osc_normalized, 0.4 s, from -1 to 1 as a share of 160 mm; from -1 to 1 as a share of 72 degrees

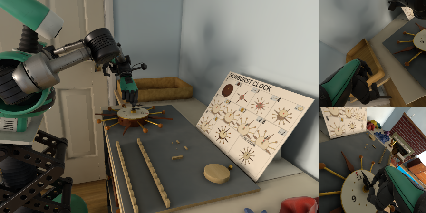R 482 1 92, -1 -2 -100, 9 -100 2, 3, tips 17 33 107, 18 56 109, 7 45 63, -10 43 56, -22 42 51. L 426 298 168, -1 1 -100, -100 -1 1, 13, tips 18 -27 107, 17 -67 108, 6 -44 74, -10 -40 66, -22 -39 59. Base. Camera 291 -984 457, 30 89 -34, 95 -30 3

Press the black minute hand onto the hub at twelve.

[-0.001, 0.001, -0.023, 0.000, 0.000, 0.000, 1.00, 0.007, 0.056, -0.034, 0.012, -0.046, -0.038, 0.000, -0.004, 0.006, 0.001, -0.002, 0.009, 0.000, 0.000, 0.000, 0.000, 0.000, 0.000, 0.000, 0.000, 0.000, 0.72, 0.000, 0.000, 0.000, 0.000, 0.000, 0.000, 0.000, 0.000, 0.000, 0.000, 0.000, 0.000, 0.000, 0.000, 0.000, 0.000, 0.000, 0.000]
